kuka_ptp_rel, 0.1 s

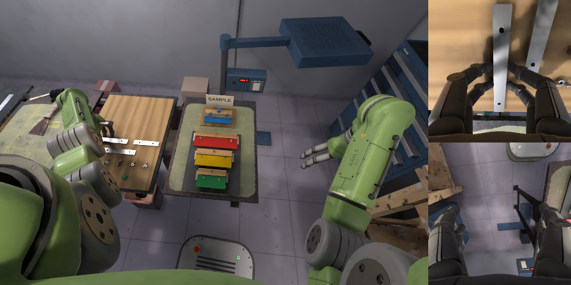R joints 18 -31 96 51 111 158 3, 434 -310 204, 0 0 -100, 0 100 0, 126, tips 18 -74 147, 18 74 147, -18 74 147, -18 -74 147. L joints 44 44 18 19 29 -96 -10, 499 596 24, 0 0 -100, -100 -8 0, 23, tips 18 20 146, 18 -18 147, -18 -18 147, -18 20 146. Torso joints 748. Base. Camera 101 13 780, 52 9 -85, 17 -99 0

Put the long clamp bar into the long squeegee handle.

L: PTP_REL {A1 0.03, A2 -0.17, A3 0.08, A4 0.07, A5 -0.01, A6 0.03, A7 -0.04}
L: GRIP(6.4)
L: SET_thumb({thumb_x 0.0, thumb_y 1.8, thumb_z 0.0})
L: SET_index({index_x 0.0, index_y 1.3, index_z 0.0})
L: SET_middle({middle_x 0.0, middle_y -2.8, middle_z 0.0})
L: SET_ring({ring_x 0.0, ring_y 4.1, ring_z 0.1})
